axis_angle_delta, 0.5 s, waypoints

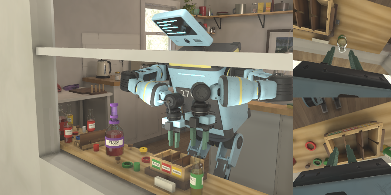R 383 83 133, -1 2 -100, 2 100 2, 26. L 494 299 211, 0 0 -100, 1 100 0, 44. Base. Camera 1442 955 599, -70 -69 -18, -71 71 0

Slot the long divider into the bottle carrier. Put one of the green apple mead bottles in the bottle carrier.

right position: -4.2 -19.1 0.5; rotation: -0.35 -0.06 -0.93 1.8
left position: 0.0 0.0 0.0
base: 0.0 0.0 0.0
